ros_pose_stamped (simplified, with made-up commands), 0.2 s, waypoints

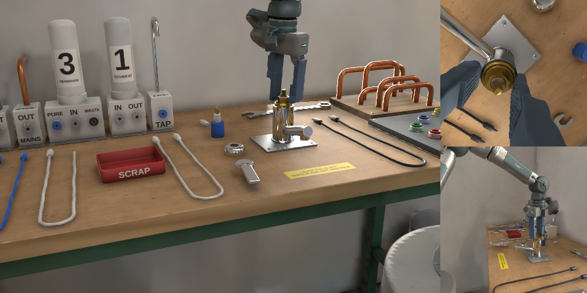R 549 170 116, 6 4 -100, 81 58 8, 41. Camera -399 479 360, 92 -16 -35, -19 -98 -3
pose: {position: {x: 0.5492, y: 0.1697, z: 0.1161}, orientation: {x: 0.457, y: 0.889, z: 0.033, w: 0.018}}
gripper: {position: 0.0408}

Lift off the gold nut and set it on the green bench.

pose: {position: {x: 0.5525, y: 0.1626, z: 0.1161}, orientation: {x: 0.654, y: 0.756, z: 0.024, w: 0.027}}
